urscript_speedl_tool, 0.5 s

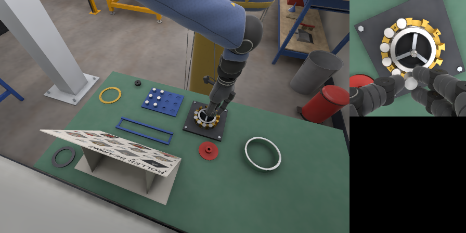R 176 585 422, 0 100 1, 72 -1 70, 8, tips 0 -15 177, 15 15 178, -15 16 178. Base. Camera 707, 0 83 56, 100 0 0

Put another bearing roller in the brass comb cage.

speedl(in_tool([-0.031, 0.002, 0.071, 0.01, 0.00, -0.01]), a=5)
rq_move(255)
set_thumb([0.000, 0.000, 0.000])
set_index([0.000, -0.002, -0.001])
set_middle([0.000, 0.000, 0.000])
set_base([0.000, 0.000, 0.000])
